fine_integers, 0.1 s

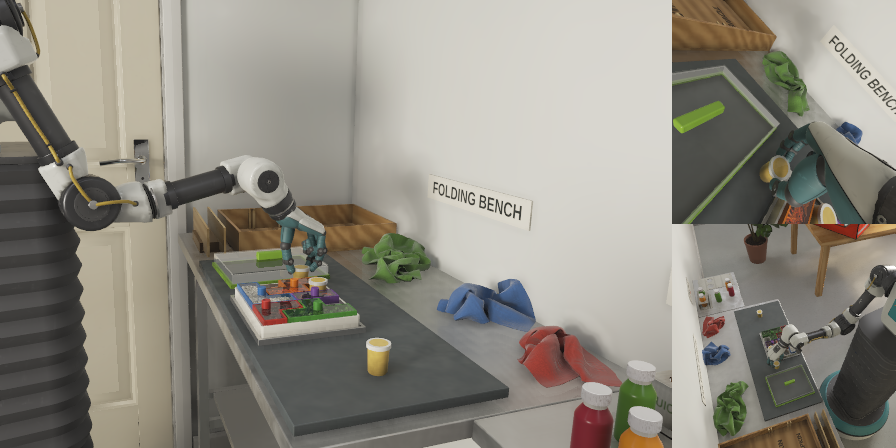R 557 -248 66, 1 0 -100, 100 10 0, 31, tips 15 23 124, 24 68 126, 6 68 125, -10 40 64, -21 39 58. Base. Camera -13 -1327 421, 51 84 -21, 86 -51 3
55682,-24774,6604,21087,23201,11,3065,1481,2262,12441,2374,6836,12558,621,6817,12521,-955,3999,6414,-2140,3919,5756,0,0,0

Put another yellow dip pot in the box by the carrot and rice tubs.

55726,-24764,7228,21087,23201,10,1565,1584,3223,12257,2273,6286,12458,619,6468,12432,-955,3997,6129,-2082,3913,5621,-16,6,1
